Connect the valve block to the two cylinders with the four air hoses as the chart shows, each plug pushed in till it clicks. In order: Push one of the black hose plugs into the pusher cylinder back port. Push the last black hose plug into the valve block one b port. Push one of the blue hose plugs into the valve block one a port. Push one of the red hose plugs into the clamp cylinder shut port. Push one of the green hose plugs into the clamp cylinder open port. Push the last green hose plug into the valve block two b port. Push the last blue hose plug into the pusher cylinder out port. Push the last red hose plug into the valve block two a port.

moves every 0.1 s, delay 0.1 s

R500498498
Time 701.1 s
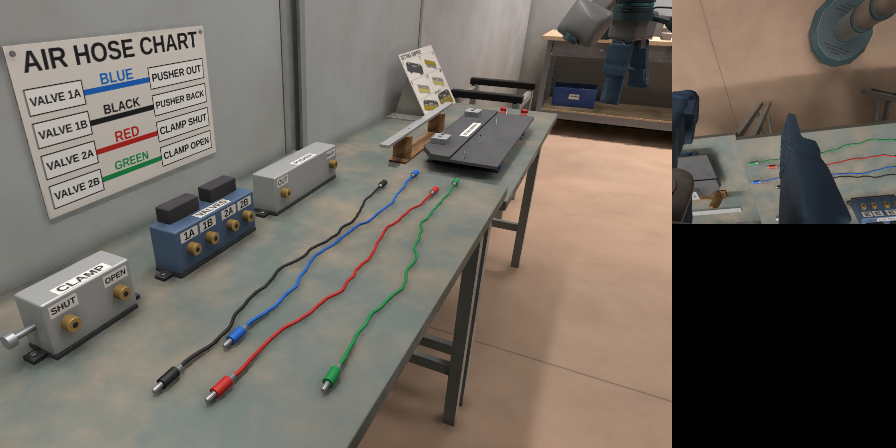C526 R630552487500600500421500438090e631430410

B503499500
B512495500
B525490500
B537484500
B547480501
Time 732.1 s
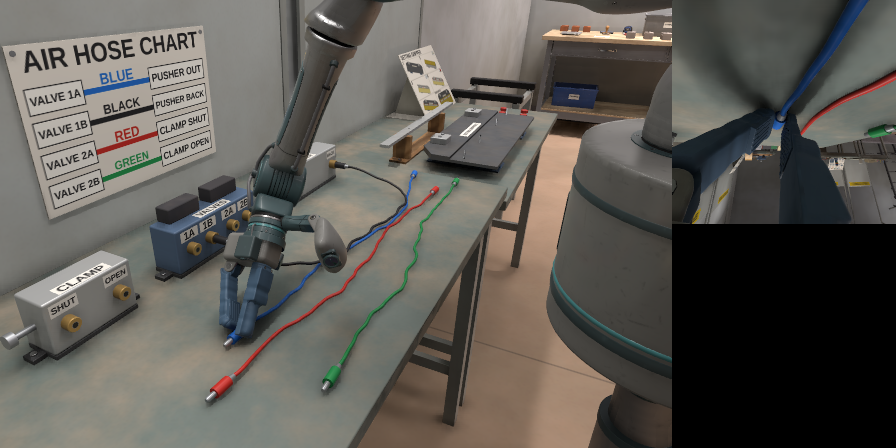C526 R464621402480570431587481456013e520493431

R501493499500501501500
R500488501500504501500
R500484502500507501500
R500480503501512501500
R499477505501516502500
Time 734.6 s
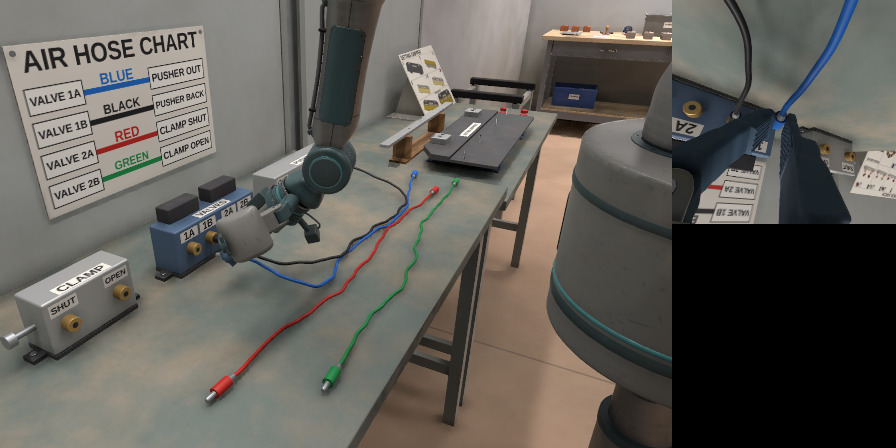C526 R452610443432571518472497404013e521474422

R493502507502513499500
R496500504501509500500
hold
R500498500500502500500
hold
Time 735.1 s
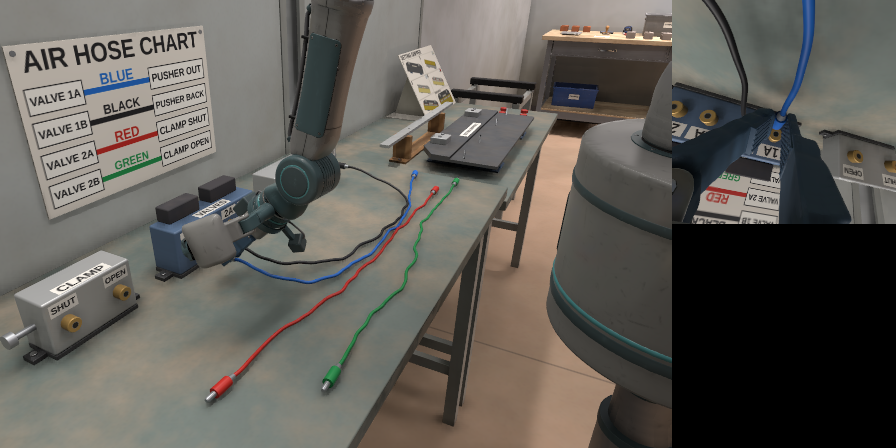C526 R449612445437571531456500410013e520476418

hold
hold
R499498499
R496498499
R492497499500499500500
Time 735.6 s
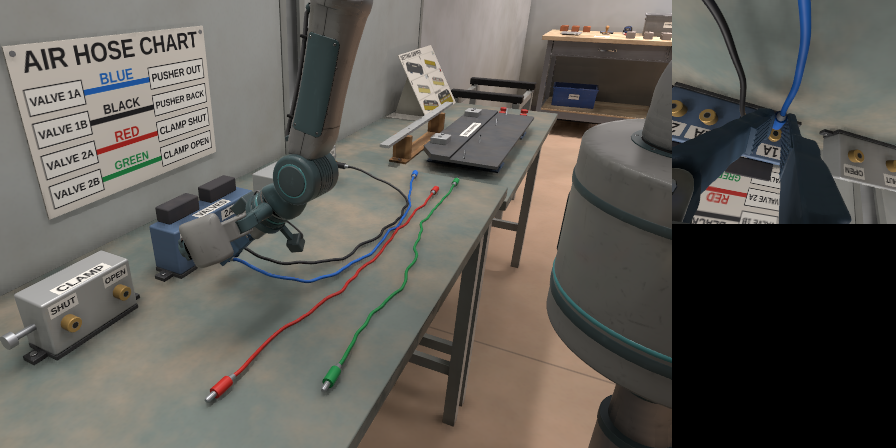C526 R448611445437571531455500411013e519476418

R491497500
R492497502500499499500
R494498502
R495498503
R495498503
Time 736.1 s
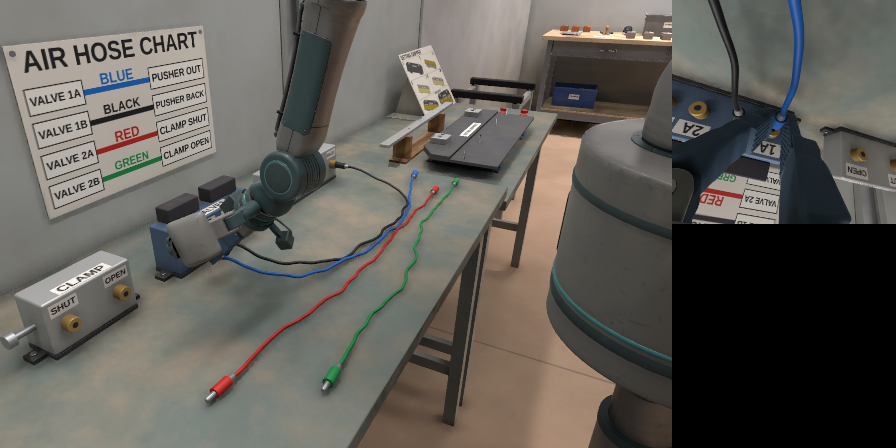C526 R443611446438572530457500410013e519477418

R495498503
R494498503
R493498504
R491497505
R489498506
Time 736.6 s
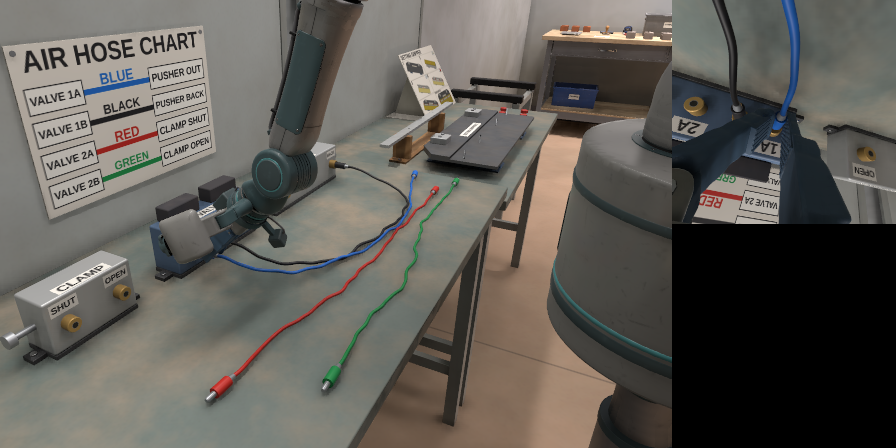C526 R441611448438572530456500410013e519478419

R487498507
R486497507
R483496509
R486497507
hold
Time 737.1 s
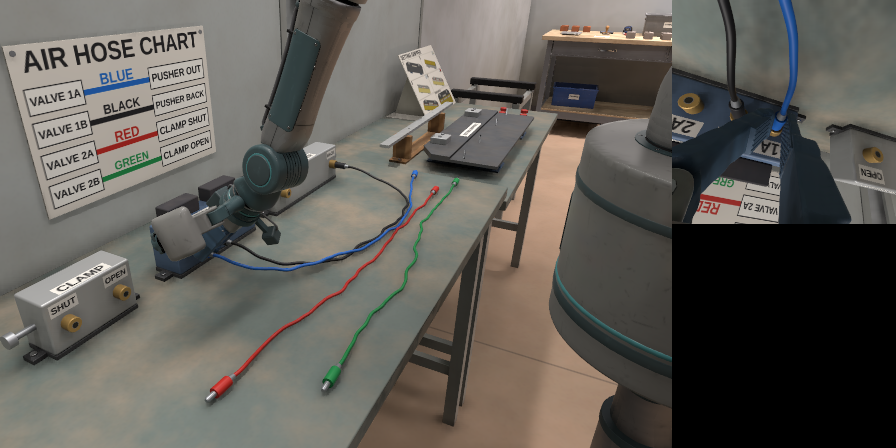C526 R439611449440574530456500410014e519480420

R492496504
R497496501
R501497499
R504497497
R505497497
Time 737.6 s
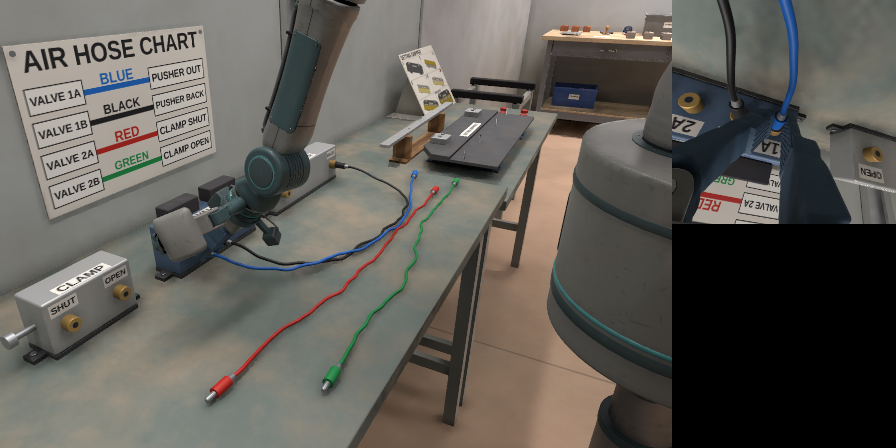C526 R439611449438572530456500410014e519479419

hold
hold
R504498498500500500510
R503498498
hold
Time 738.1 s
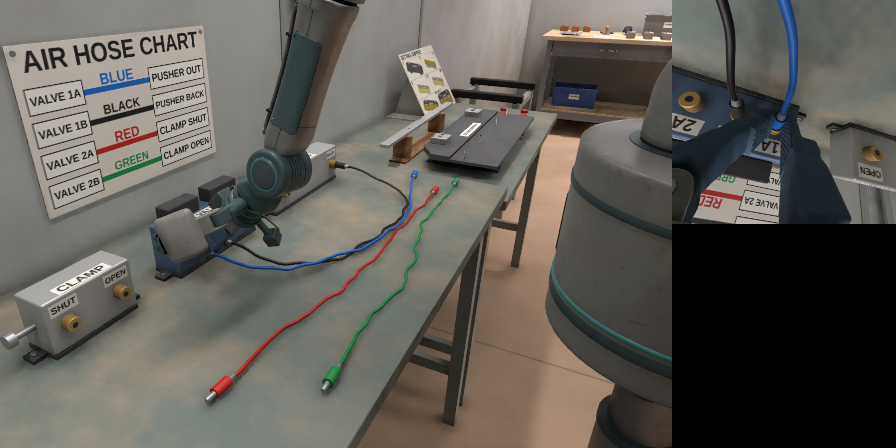C526 R439611448438572531456500410024e519479419

hold
R503496500
R507491497
R510484493499496501500
R512479488499492501500
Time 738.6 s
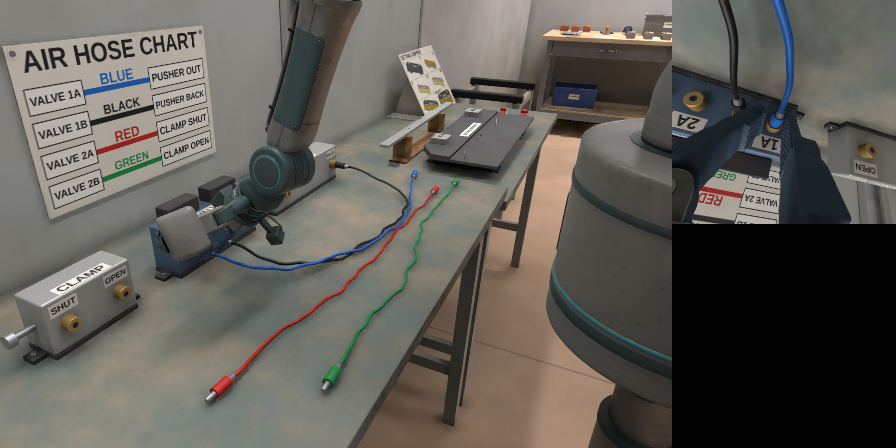C526 R441608447437572529458500409024e520475419

R514477484498487501500
R515477479498483501500
R516481474498481501500
R517485470497480500500
R516488468497480500500
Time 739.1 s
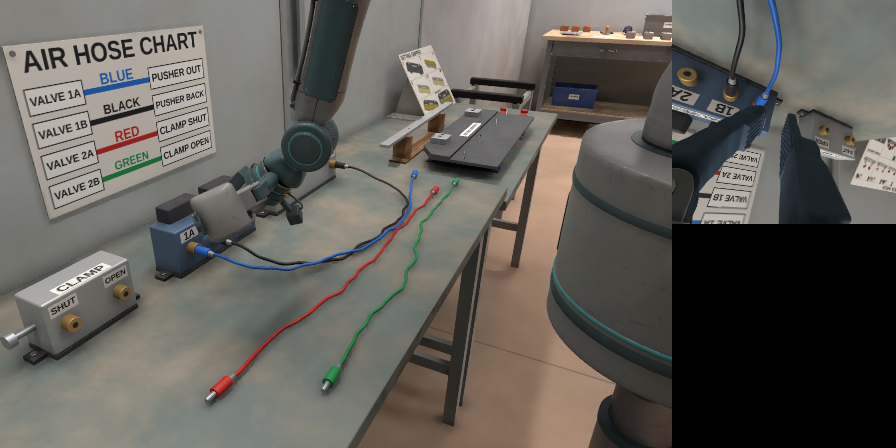C526 R448599435430571508485497401024e525463421

R515491467497480500500
R515494466497480500500
R515496465497480500500
R515497465497480500500
R515499464497479500500
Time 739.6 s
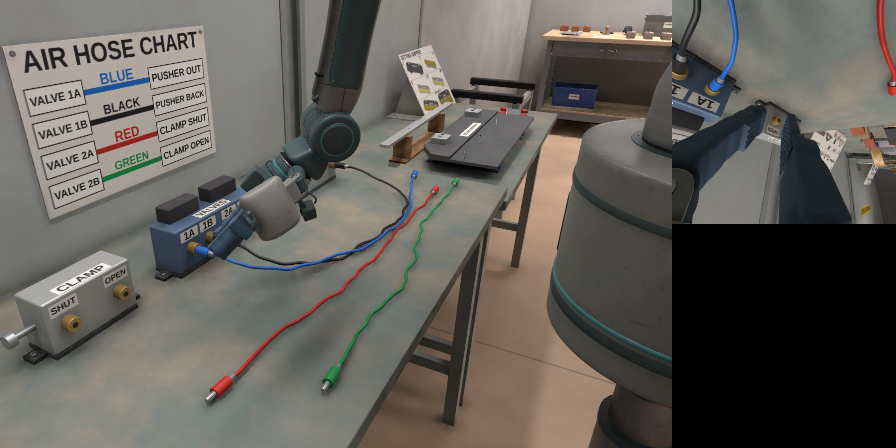C526 R455596419432571482519493402024e527460422

R514501464496479500500
R513503464496480499500
R512505464497480499500
R511507464498480499500
R511510465497480499500
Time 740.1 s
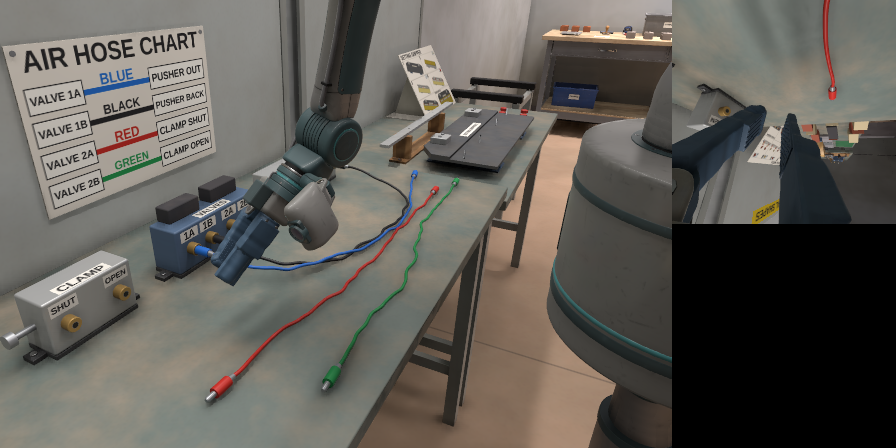C526 R461599401444571456551488415024e525463421

R510512467497480499500
R509515469497480498500
R507515470498480498500
R506514474498481498500
R506513478498482499500
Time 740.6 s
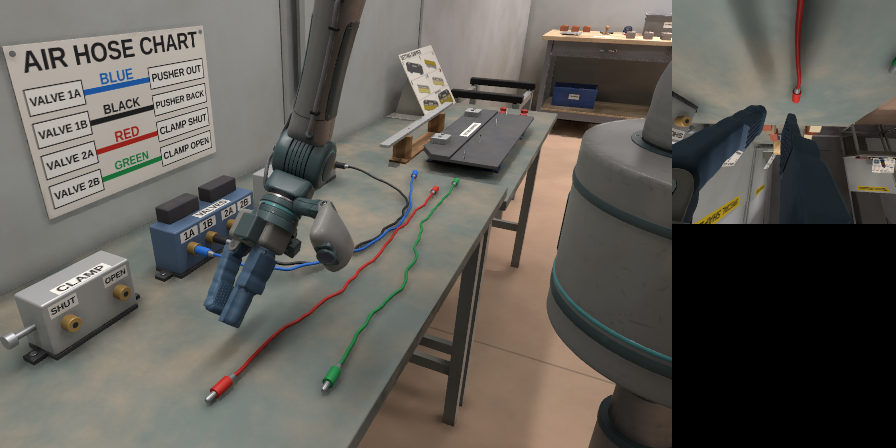C526 R464606385465570438576483438024e520473418

R505509485498486499500
R504506490499491499500
R503502496500496500500
R502499498
hold
